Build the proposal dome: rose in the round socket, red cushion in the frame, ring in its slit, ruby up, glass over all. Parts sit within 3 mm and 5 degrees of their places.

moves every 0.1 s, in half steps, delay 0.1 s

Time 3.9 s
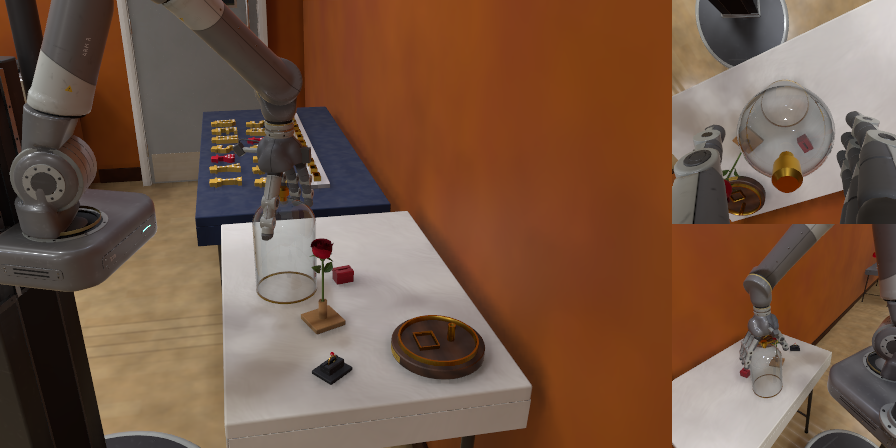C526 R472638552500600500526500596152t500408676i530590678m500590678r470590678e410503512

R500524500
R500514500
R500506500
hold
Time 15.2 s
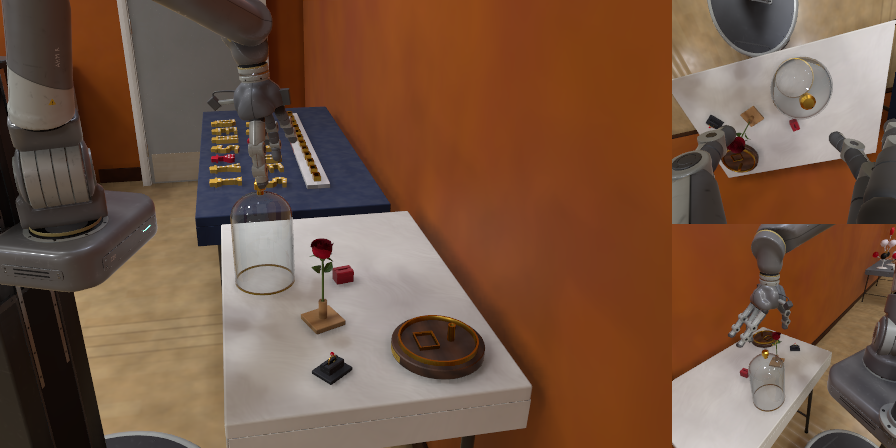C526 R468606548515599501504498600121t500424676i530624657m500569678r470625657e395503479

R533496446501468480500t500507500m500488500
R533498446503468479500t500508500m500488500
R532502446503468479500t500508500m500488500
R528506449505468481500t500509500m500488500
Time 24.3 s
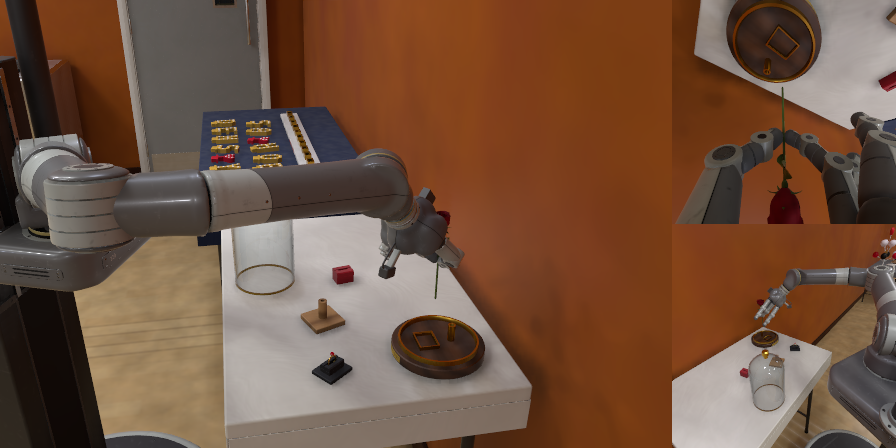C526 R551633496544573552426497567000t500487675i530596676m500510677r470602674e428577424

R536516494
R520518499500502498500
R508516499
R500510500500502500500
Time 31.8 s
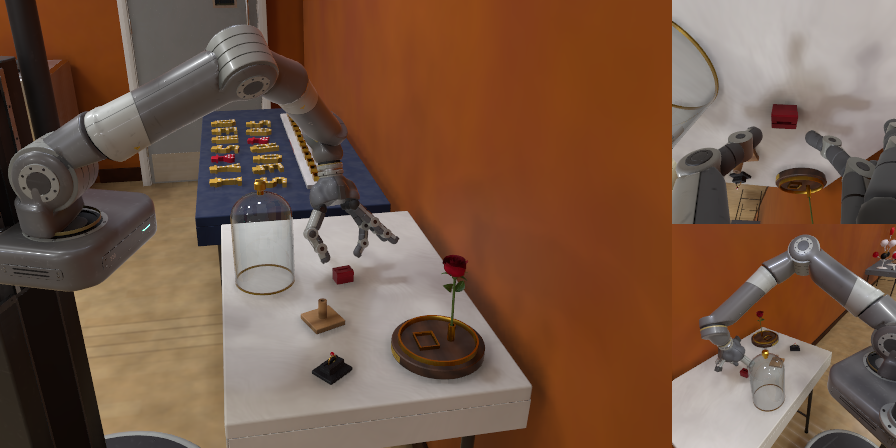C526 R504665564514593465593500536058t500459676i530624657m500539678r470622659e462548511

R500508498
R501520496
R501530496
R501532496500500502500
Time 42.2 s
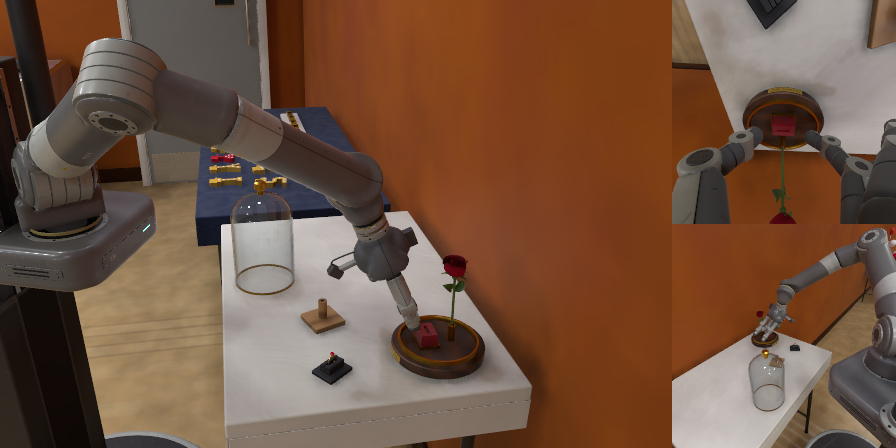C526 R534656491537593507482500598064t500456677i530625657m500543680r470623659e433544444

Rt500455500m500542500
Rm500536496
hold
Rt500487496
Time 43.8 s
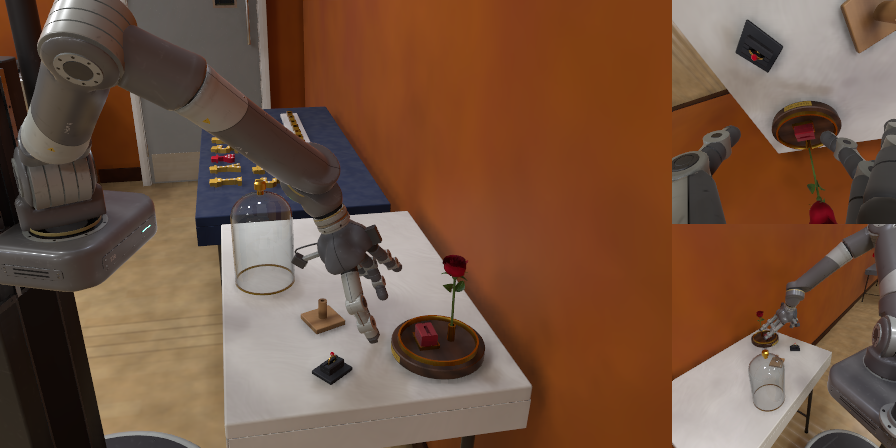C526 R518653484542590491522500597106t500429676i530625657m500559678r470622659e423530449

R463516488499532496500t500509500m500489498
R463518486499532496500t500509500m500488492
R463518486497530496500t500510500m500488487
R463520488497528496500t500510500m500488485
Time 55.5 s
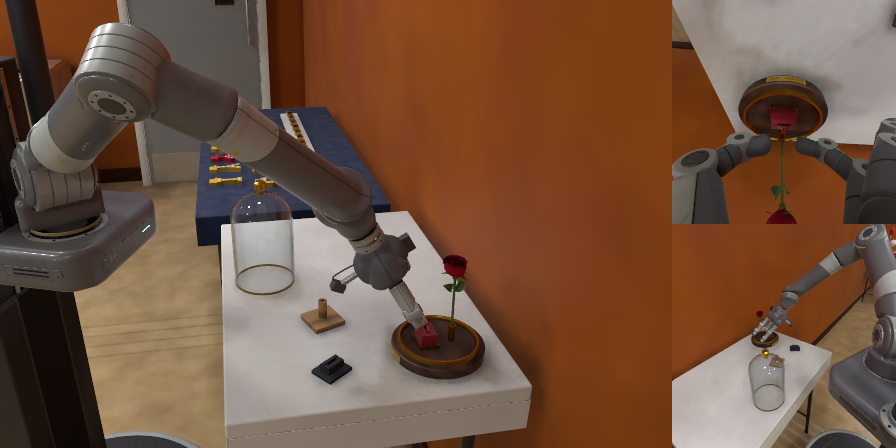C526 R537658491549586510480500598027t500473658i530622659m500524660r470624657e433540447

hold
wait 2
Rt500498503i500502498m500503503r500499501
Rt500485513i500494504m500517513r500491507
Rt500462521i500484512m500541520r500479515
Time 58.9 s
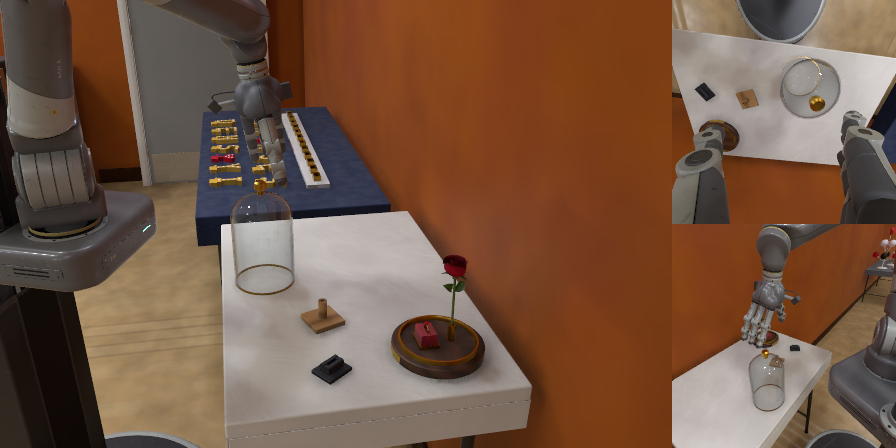C526 R465604552515599503476501597152t500407676i530589681m500590678r470591678e399505474

R450514539
R465522530501500504500
R477522520501500504500
R489520510
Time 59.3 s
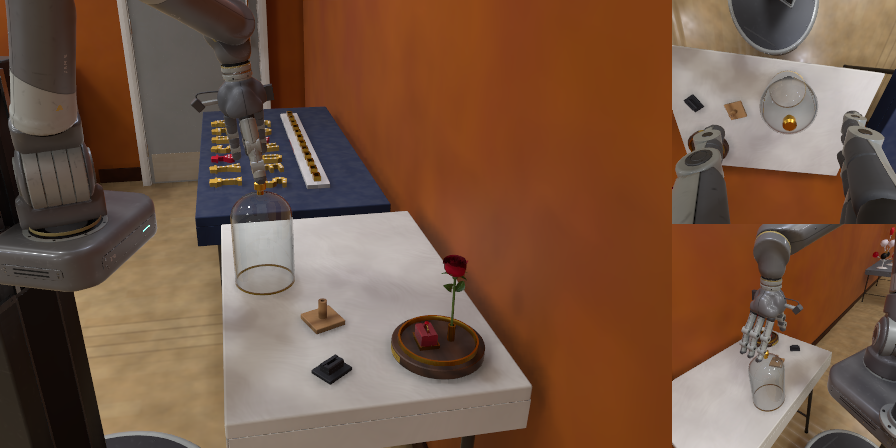C526 R456608559511599502475501597152t500407676i530589681m500590678r470591678e400504479

R497514505
hold
hold
hold
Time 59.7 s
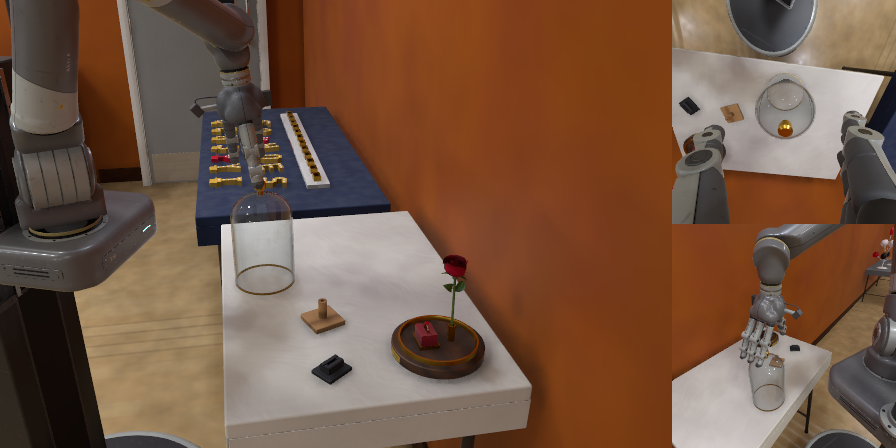C526 R455610560511599503475500597152t500407676i530589681m500590678r470591678e401504480

hold
hold
R502520500
R504542501
R507562503
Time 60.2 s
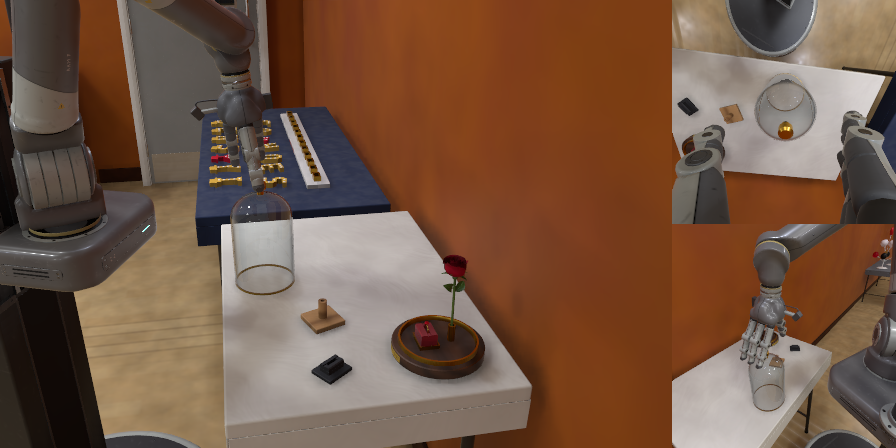C526 R456615560510599502475500597152t500407676i530589681m500590678r470591678e402503482

R509572503
R508574501
R506570501
R506560501
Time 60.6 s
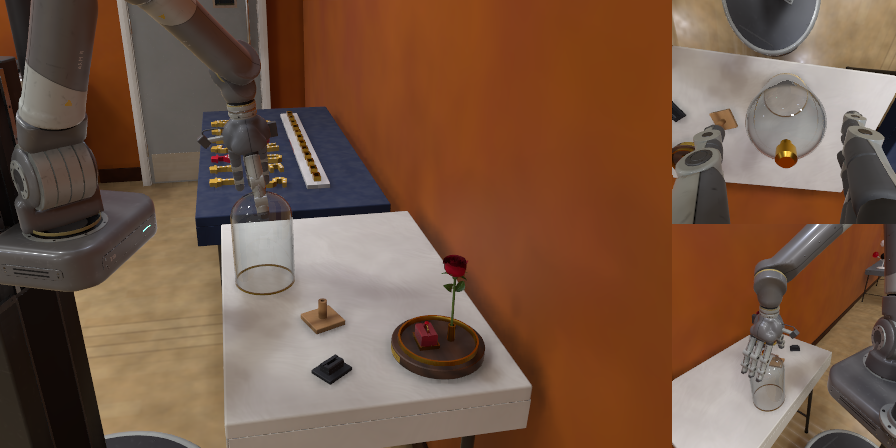C526 R458631560510599502475500597152t500407676i530589681m500590678r470591678e409504490

R504552501
R504542501
R504534501
R502524500500500500500
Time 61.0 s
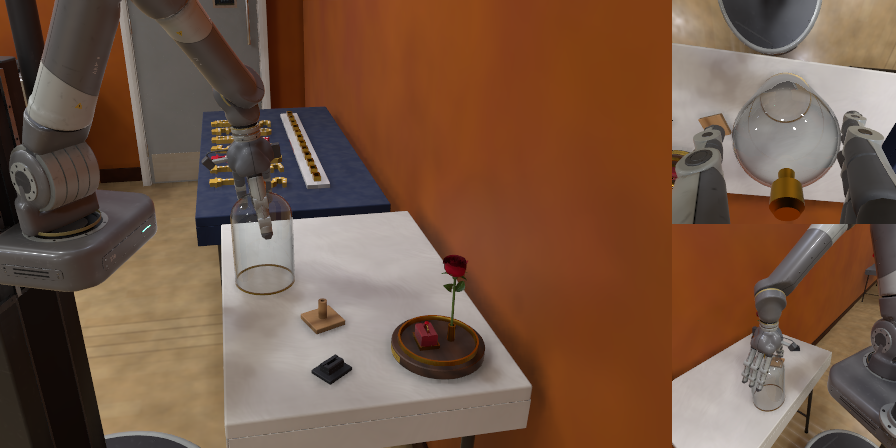C526 R459641561510599502475500597152t500407676i530589681m500590678r470591678e417507493

R500514500
R500506500i500503497
Ri500506496
Ri500506495
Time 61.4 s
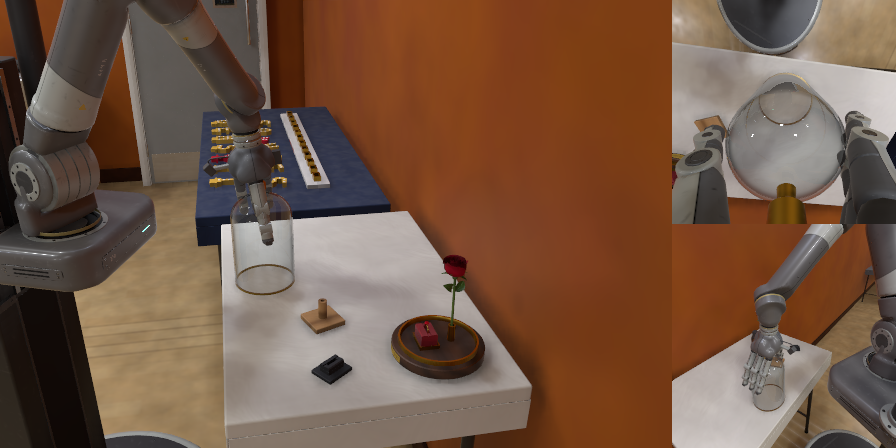C526 R459643561510599502475500597152t500407676i530591679m500590678r470591678e419508493

Ri500500499
hold
hold
Rt500505500i500493501m500495500r500495500
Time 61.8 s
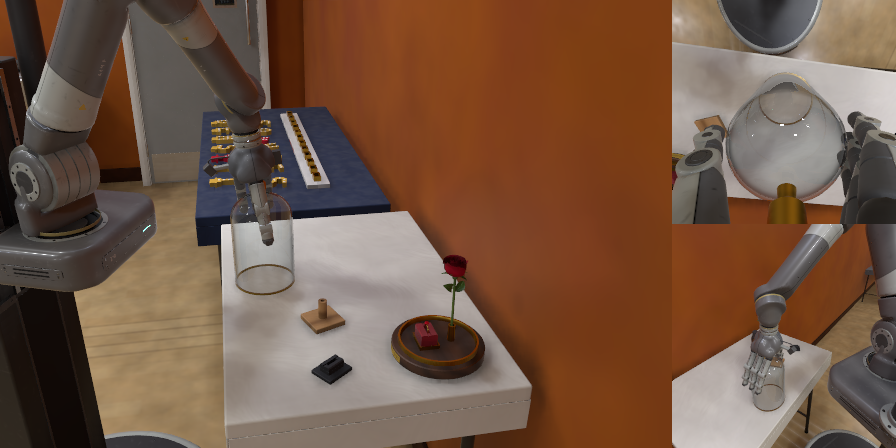C526 R459642561510599502475500597152t500407676i530592678m500590678r470591678e419508493

Ri500494500
Rr500496500
Rt500503499i500496499m500496499r500496499
Rt500504500i500496500m500496500r500496500
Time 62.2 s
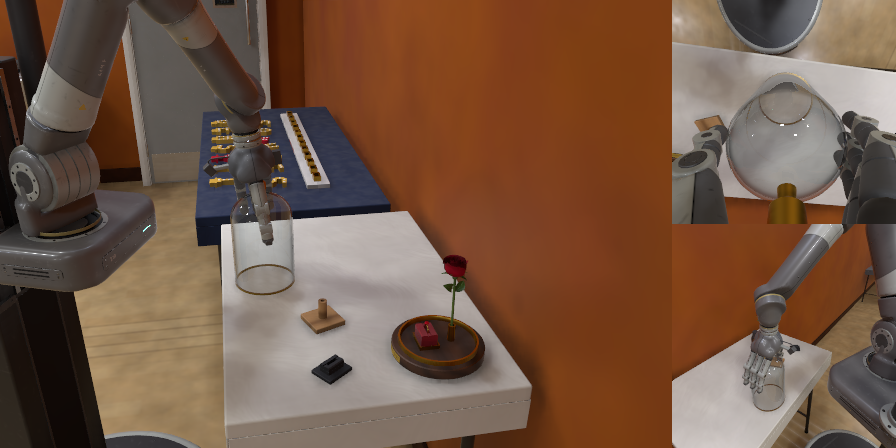C526 R459642561510599502475500597146t500413676i530583678m500583678r470583678e419508493

Ri500495500m500496500r500496500
Rt500504500i500495500m500495500r500495500
Ri500495500r500495500
Rt500503500i500496500m500501500r500496500
Rt500503500i500495500r500496500
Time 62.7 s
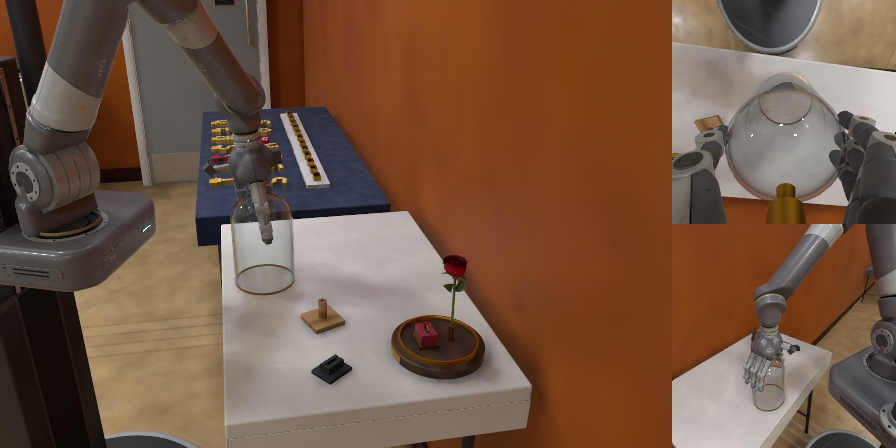C526 R459643561510599502475500597139t500417676i530577678m500580678r470578678e419508493

Rt500503500r500496500
Rt500503499i500495500r500496500
Rt500503499i500501500r500495500
Rt500501500i500499500m500498500r500499500
Rt500507502i500496501m500495501r500497501
Rt500513503i500493501m500493502r500494501
Rt500515503i500492501m500493502r500493501
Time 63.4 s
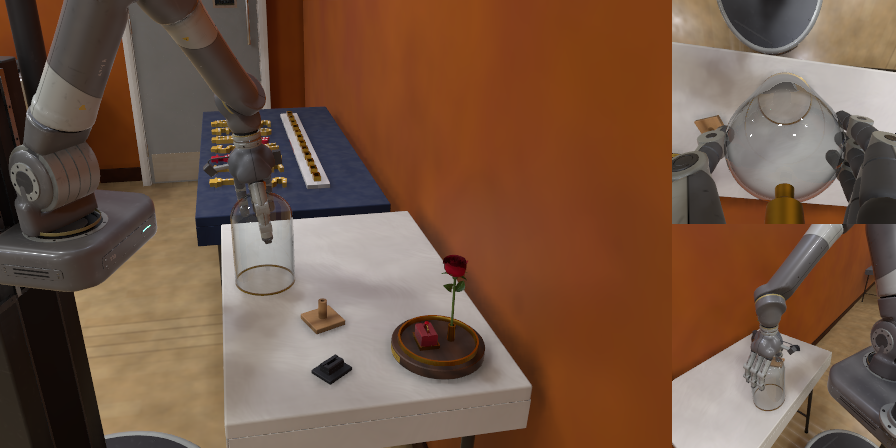C526 R459643561510599502475500597135t500422676i530573678m500580678r470573678e419508493

Rt500515502i500491501m500492501r500491501
R500496500
R500490498
R500480500
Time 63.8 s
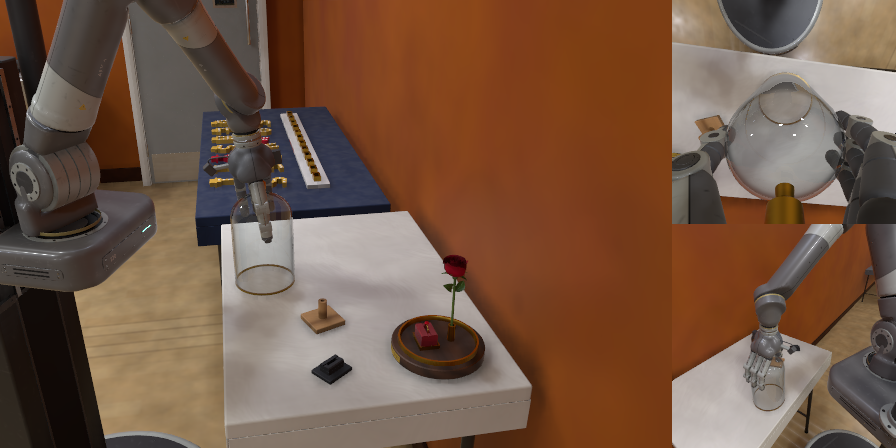C526 R459642560510599502475500597133t500423676i530573678m500579678r470573678e418507493

R498470500
R500466500
R500472500
R500482500
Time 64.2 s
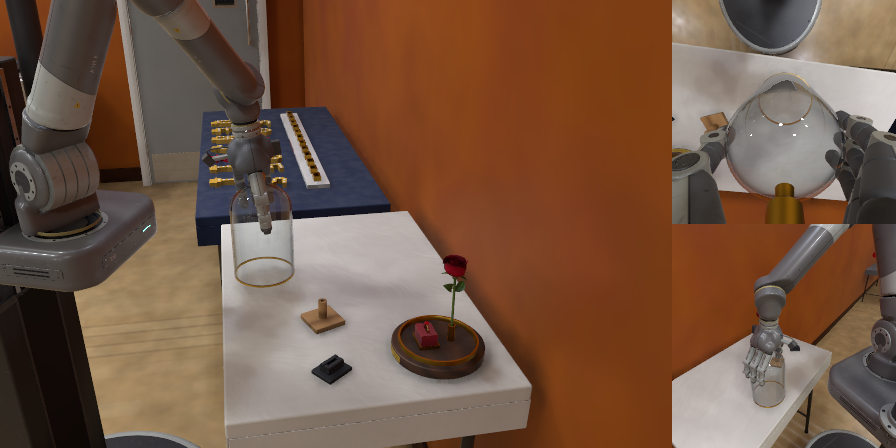C526 R459636560510599502475500597133t500423676i530572678m500579678r470573678e413505492

hold
R500496500
hold
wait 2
R502484500
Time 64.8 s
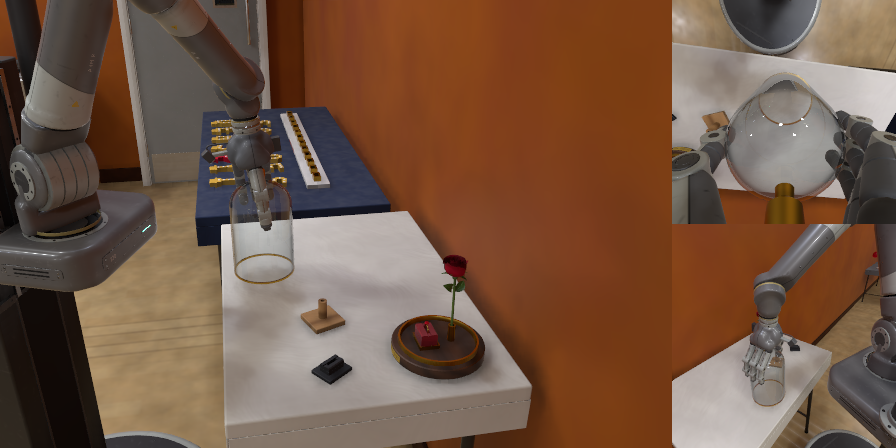C526 R459635561510599502475500597133t500423676i530572678m500579678r470573678e413505492

R504466497
R511448492
R520436485
R536426472
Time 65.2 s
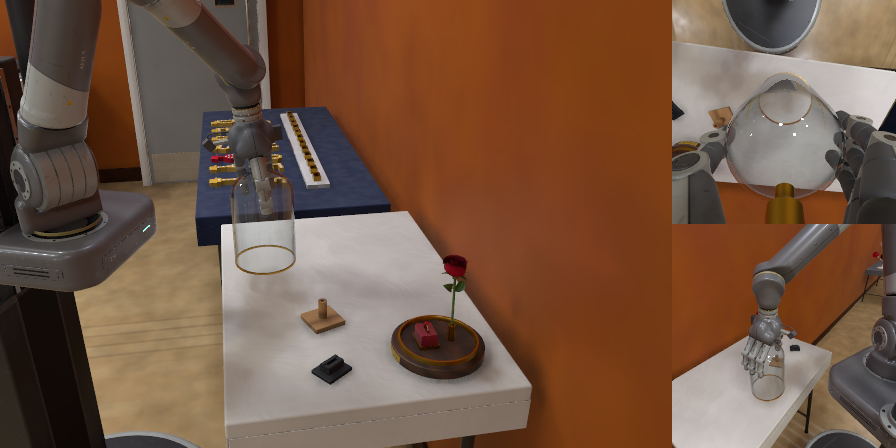C526 R461625559511599503475500597133t500423676i530572678m500579678r470573678e406503489

R550424461
R561428453
R569436450
R572444447
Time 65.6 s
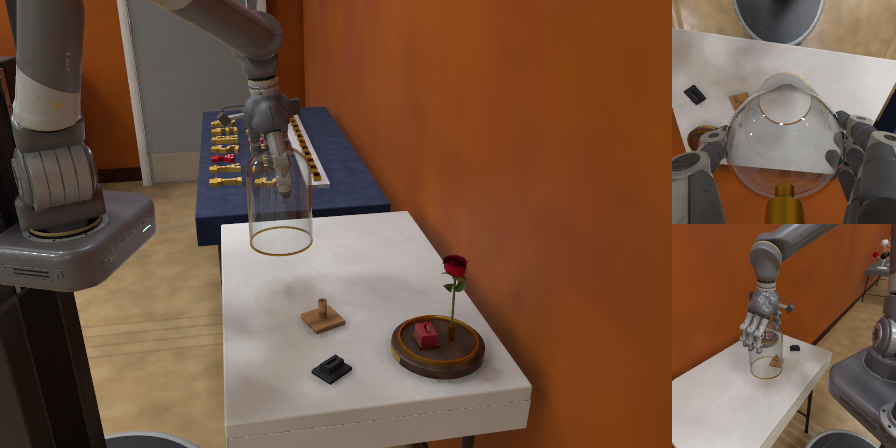C526 R474609549510599503475500597133t500423676i530572678m500579678r470573678e403504482

R576450445500498500500
R578456442
R579462440
R580466442498500498500
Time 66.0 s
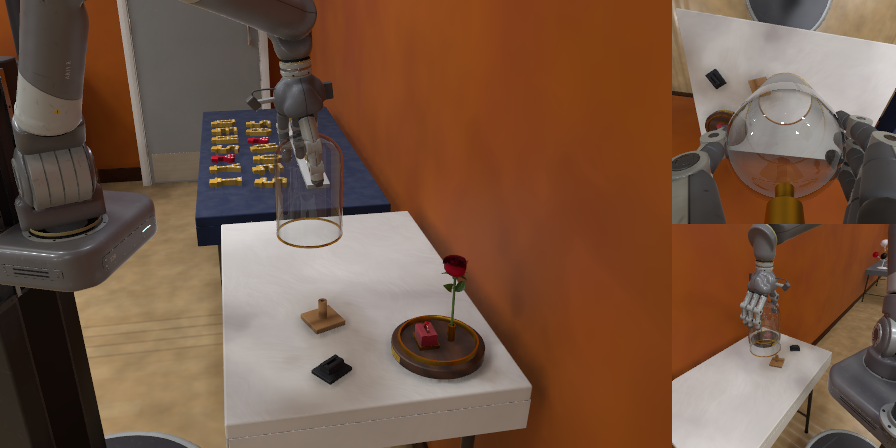C526 R489601538510599504474499596133t500423676i530572678m500579678r470573678e406506477

R581468440e539522479
R583470439
R583474437500498498500
R581478440
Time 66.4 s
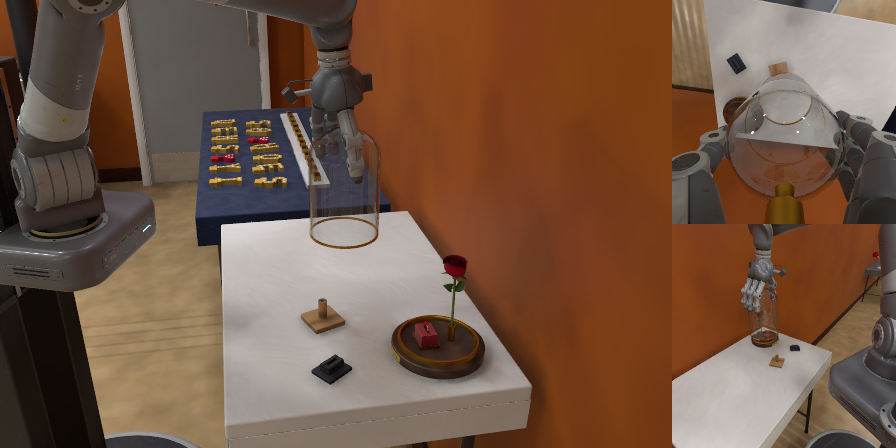C526 R510594523510599503473500596133t500423676i530572678m500579678r470573678e418513472

R581480440
R583482437
R583484437
R581486440498498498500e557542499
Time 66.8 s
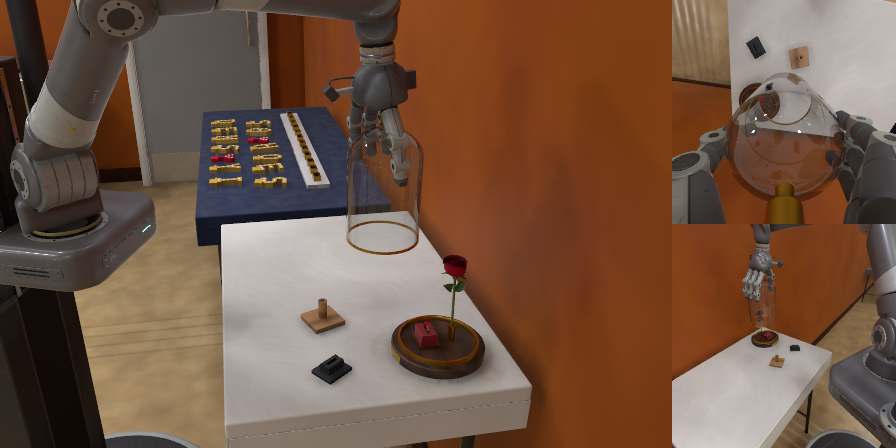C526 R528590509510599503472500596133t500423676i530572678m500579678r470573678e429520471

R578490444
R569494450
R559494456
R547494466
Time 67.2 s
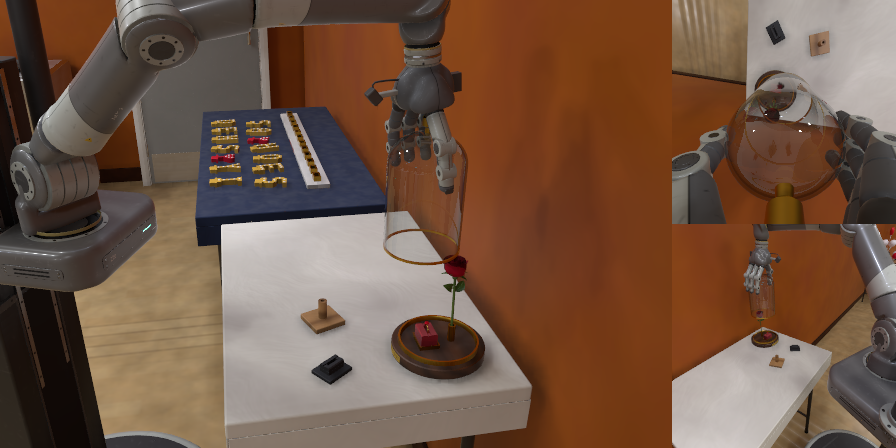C526 R542589499510599503471500596133t500423676i530572678m500579678r470572678e438527472

R536496472
R525496482
R516494487
R507496495
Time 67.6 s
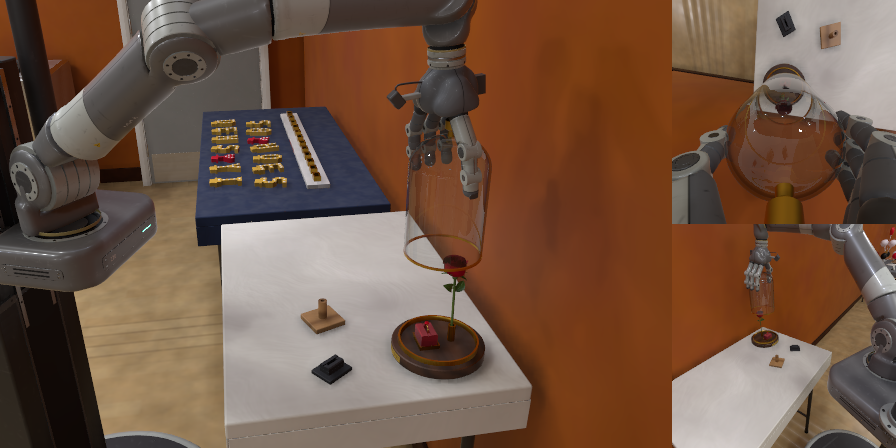C526 R550589493510599503472501596133t500423676i530572678m500579678r470572678e446534475

hold
hold
hold
hold
R500510498
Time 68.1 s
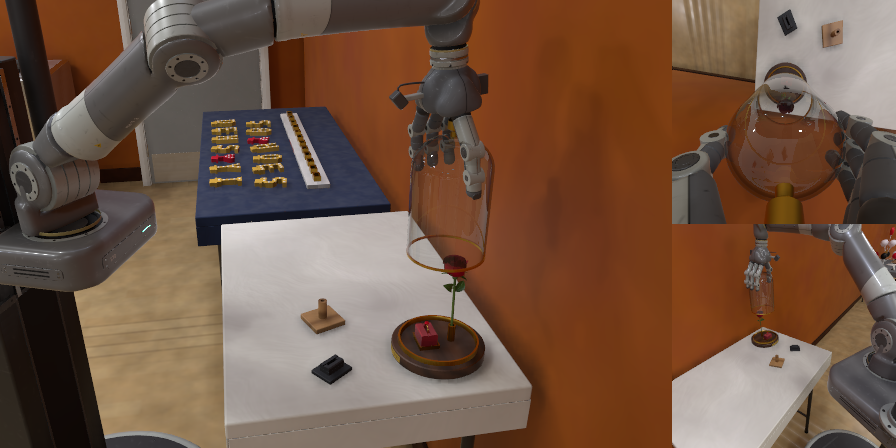C526 R550589493511599502472501596133t500423676i530572678m500579678r470572678e446534475

R500528498
R500548500
R500560500e502516473
R500568498
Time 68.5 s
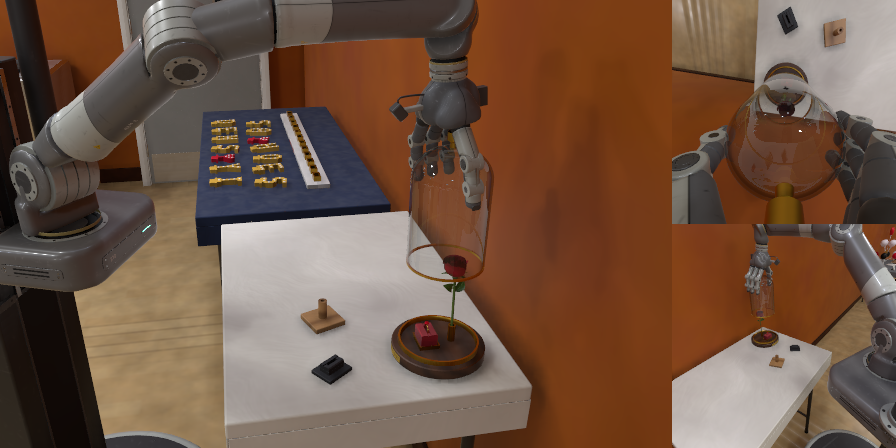C526 R550597493511599502472501596133t500423676i530572678m500579678r470572678e446536471

R500574498
R498574500
R498572502
R500564500
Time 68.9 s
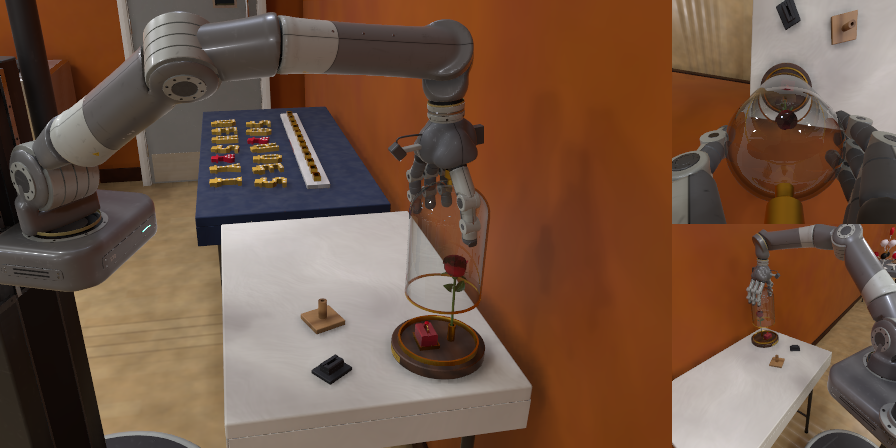C526 R550614493510599502472501596133t500423676i530572678m500579678r470572678e448540467

R500558498
R498548498e505522483
R498540500
R498534500
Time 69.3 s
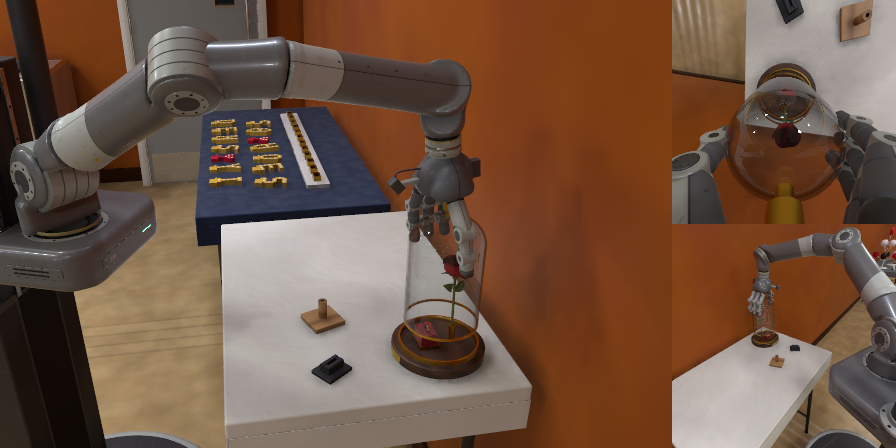C526 R550627493510599502472501596133t500423676i530572678m500579678r470572678e449545464

R500526500
R498518500
R500510500
R500502500
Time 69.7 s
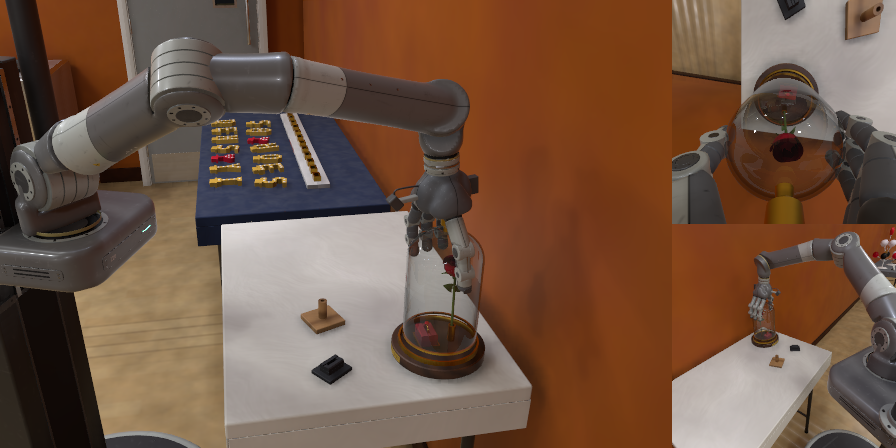C526 R550633493511599502472501596133t500423676i530572678m500579678r470572678e450547463

R498498500
hold
hold
R500496500
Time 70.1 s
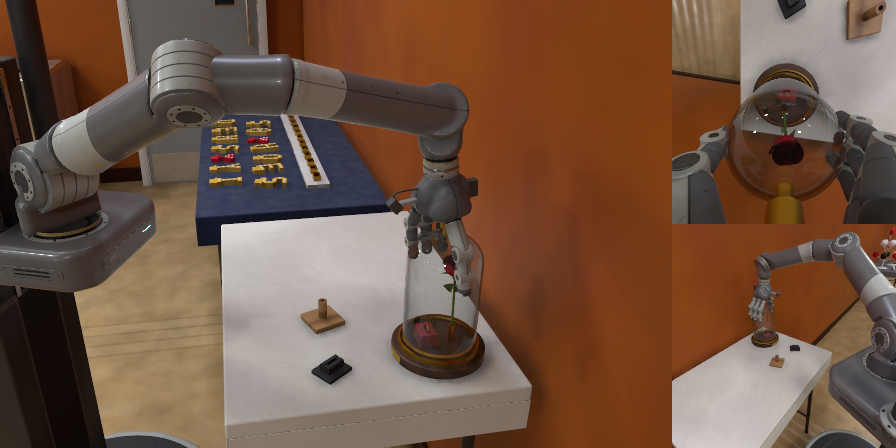C526 R550633493511599502472501596133t500423676i530572678m500579678r470572678e450547463

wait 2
R498498500
R498500502
R498504502
R498506500
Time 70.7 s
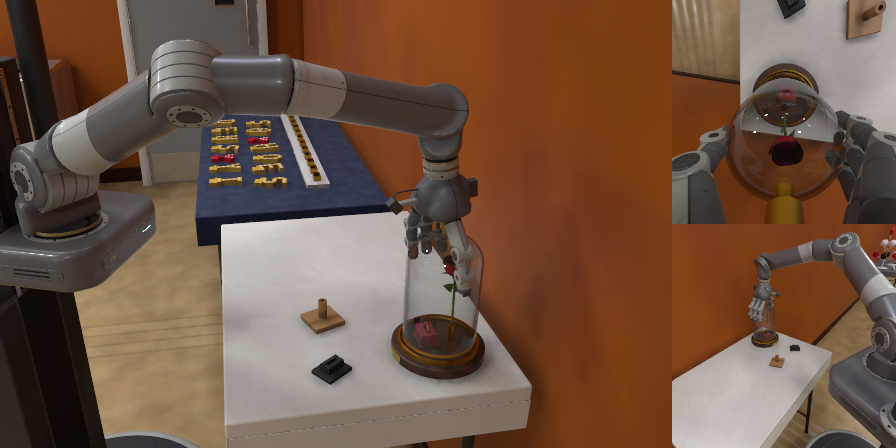C526 R550634493511599502472501596133t500423676i530572678m500579678r470572678e450547463

R500508500
R500508500
R500506500
R498504500
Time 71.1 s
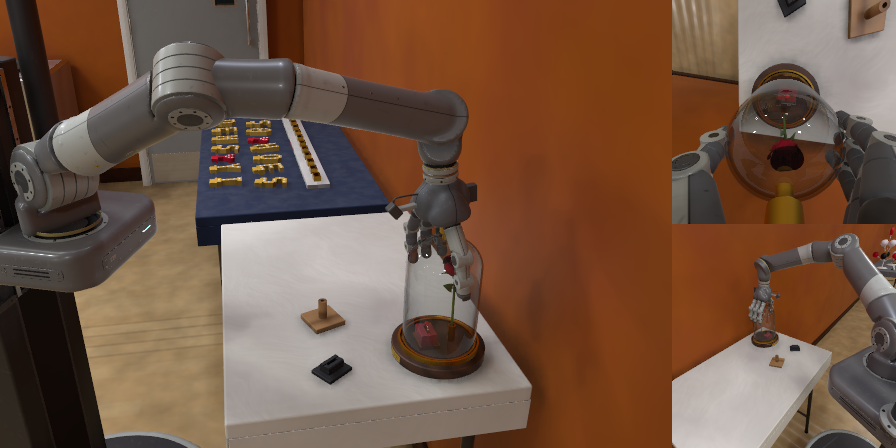C526 R550636493511599502472501596133t500423676i530572678m500579678r470572678e450548463

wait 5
R500498500t500507502i500496501m500497501r500496501
Rt500499500i500500501m500500501r500500501
R500496500t500499500i500502500m500502500r500502500
R498492500t500498500i500503500m500503500r500503500
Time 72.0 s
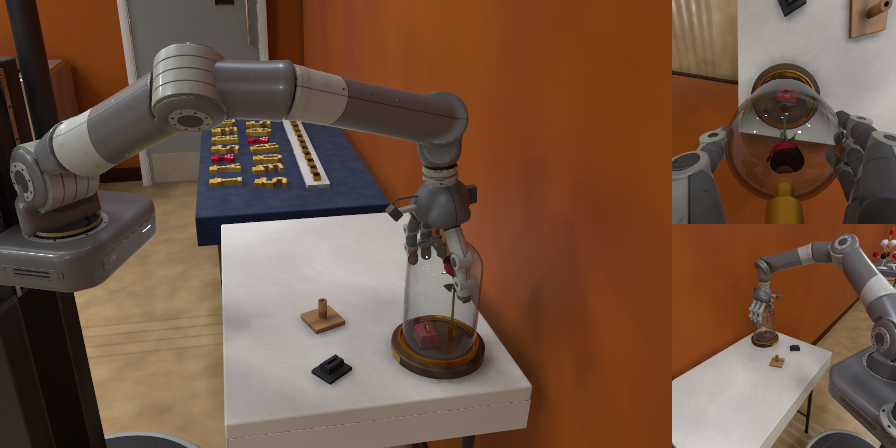C526 R550637493511599502472501596136t500421676i530574679m500580678r470574679e450548463

R496478501t500497500i500504500m500504500r500504500
R494460499t500493500i500510500m500507500r500510500
R493436497t500491501i500510501m500508500r500510501
R491418497i500508501r500508501
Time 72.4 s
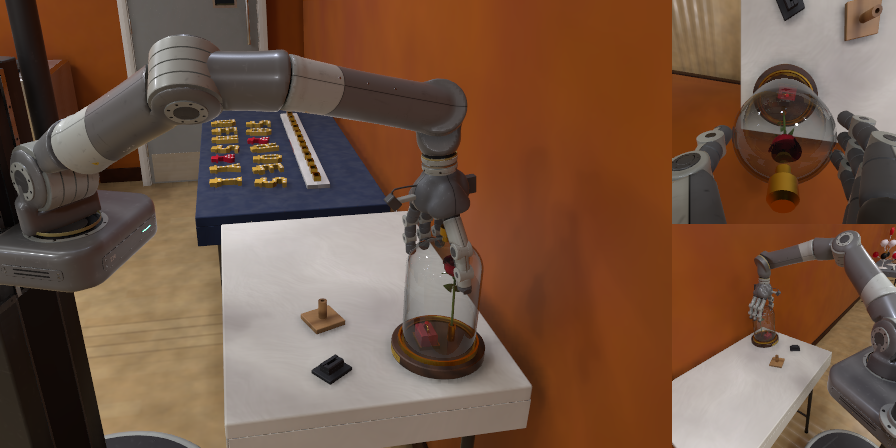C526 R549628493511599502472501596151t500414676i530584679m500588678r470584679e448544464

R489404498t500494500i500507500r500507500e479464510
R486396498i500504499r500504499e478464512
R475398498e472456513
R462408500e461452509
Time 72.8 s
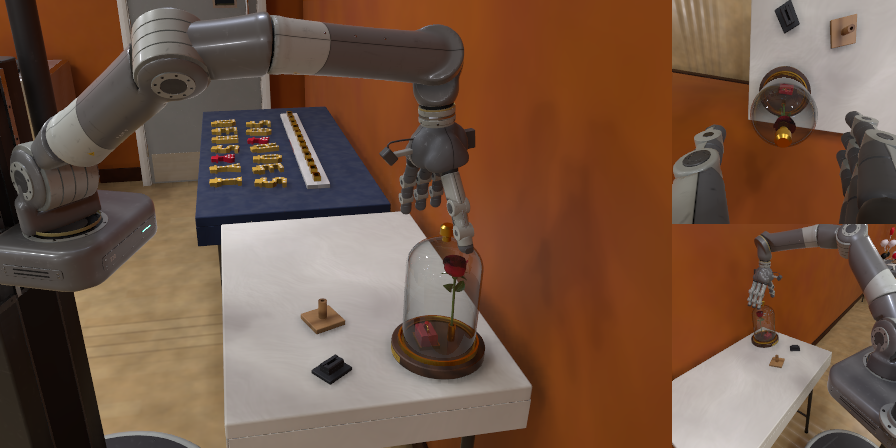C526 R546606492511599502472501596152t500408676i530590678m500591678r470590678e442535466

R440438502e444448493
R421470503e430448481
R422490505e432456481
R432500505
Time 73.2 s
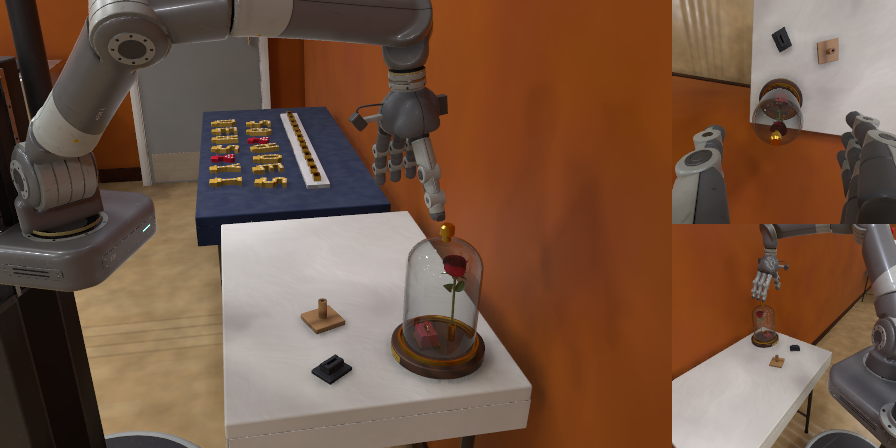C526 R530597493512599502472501596152t500407676i530590678m500591678r470590678e428523463

R450504504
R464502504
R482502501
R494500501
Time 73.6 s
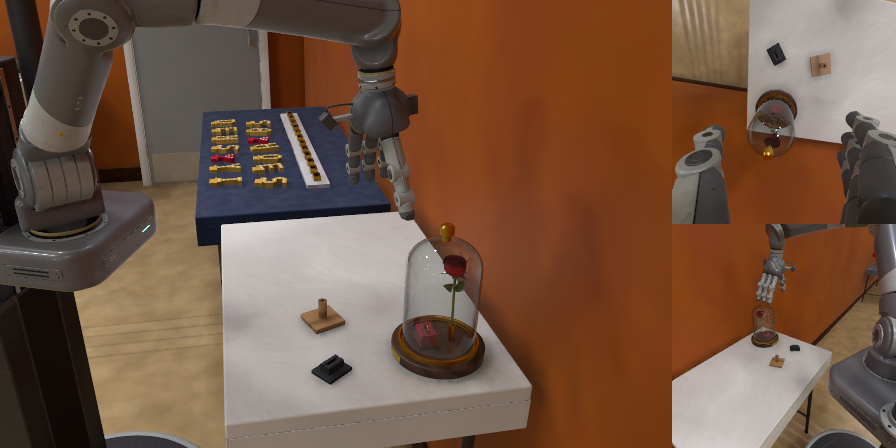C526 R522597494511599502472501596152t500407676i530590678m500591678r470590678e421519462

hold
hold
hold
hold
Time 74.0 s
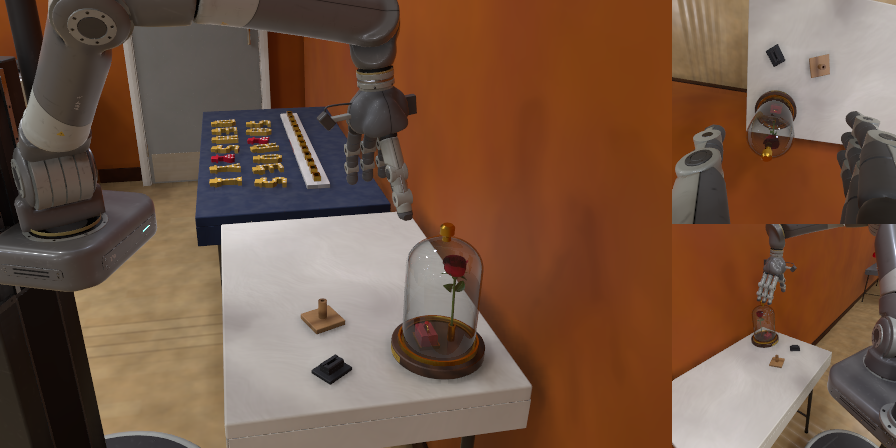C526 R522597494511599502472501596152t500407676i530590678m500591678r470590678e421519462

hold
hold
hold
hold
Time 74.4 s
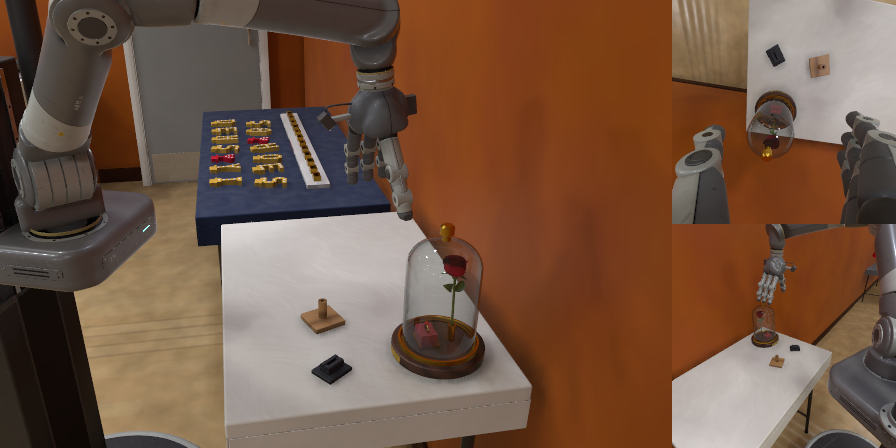C526 R522598494511599502472501596152t500407676i530590678m500591678r470590678e421519462

hold
hold
hold
hold
